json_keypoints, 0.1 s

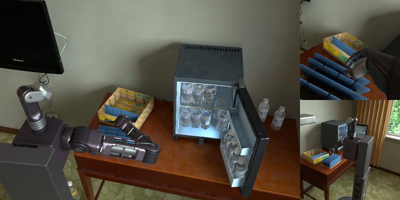R 431 -221 160, 11 31 -94, 99 -12 8, 13, tips 12 27 104, 20 52 105, 5 52 105, -8 34 56, -18 33 50. Base. Camera -749 -608 1425, 74 12 -66, 13 -99 -3
{"arm": {"points": [417.2, -258.4, 273.4, 414.3, -219.1, 158.8, 447.1, -223.1, 161.4], "thumb": [12.5, 26.7, 104.3], "index": [19.6, 52.5, 105.5], "middle": [5.2, 52.3, 105.0], "ring": [-8.4, 34.3, 55.6], "little": [-17.8, 32.7, 49.9]}, "base": [0.0, 0.0, 0.000]}

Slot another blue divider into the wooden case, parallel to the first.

{"arm": {"points": [418.0, -258.0, 272.2, 414.8, -218.8, 157.5, 448.1, -222.9, 160.2], "thumb": [12.5, 26.9, 104.4], "middle": [5.2, 51.9, 105.1], "little": [-18.1, 33.2, 49.3]}, "base": [-0.1, -0.2, 0.000]}
